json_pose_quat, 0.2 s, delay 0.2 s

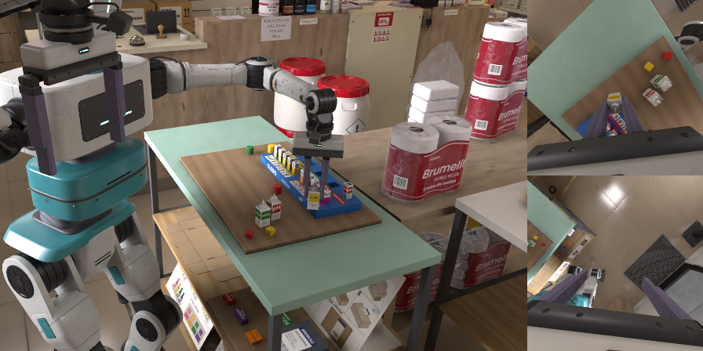R 411 -332 457, 0 0 -100, 0 -100 0, 128. L 525 318 110, 1 -1 -100, -91 -41 0, 29. Base. Camera 986 -835 788, -42 79 -45, 87 49 3
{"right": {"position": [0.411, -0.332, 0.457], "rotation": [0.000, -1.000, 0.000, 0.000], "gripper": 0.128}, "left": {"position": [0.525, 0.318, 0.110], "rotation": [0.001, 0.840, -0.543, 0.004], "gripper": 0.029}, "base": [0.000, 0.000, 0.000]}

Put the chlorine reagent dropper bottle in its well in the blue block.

{"right": {"position": [0.410, -0.332, 0.457]}, "left": {"position": [0.483, 0.404, 0.143], "rotation": [0.002, 0.878, -0.479, 0.001], "gripper": 0.020}}
